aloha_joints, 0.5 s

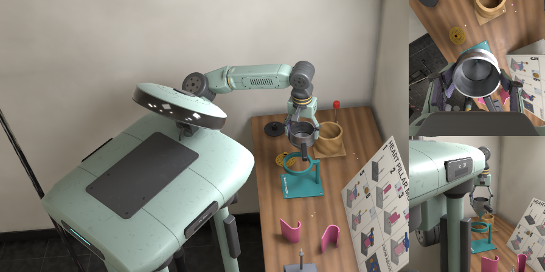R joints -55 113 63 116 57 102 93, 588 -70 242, 1 0 -100, 28 -96 0, 83. Torso joints 580. Base. Camera -512 -824 1499, 48 55 -68, 66 -74 -13
[-0.952, 1.975, 1.099, 2.016, 1.003, 1.780, 1.631, 0.69, 0.580, 0.000, 0.000, 0.000]

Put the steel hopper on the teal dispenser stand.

[-0.999, 1.914, 1.160, 2.211, 1.051, 1.670, 1.483, 0.64, 0.580, 0.000, 0.000, 0.000]
